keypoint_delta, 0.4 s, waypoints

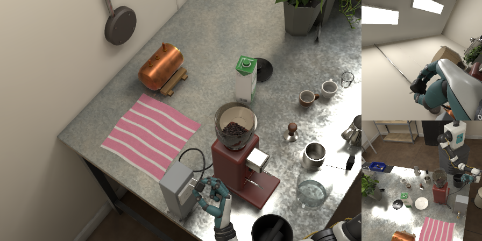R -79 1275 534, -74 -40 54, 67 -44 59, 26, tips 13 25 124, 23 68 125, 6 64 125, -10 43 56, -22 42 51. Camera 1629, -9 85 51, 99 11 0

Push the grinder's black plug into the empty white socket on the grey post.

R483568494512549537493572525t506527491i499488496m499487495r500499500l500500500
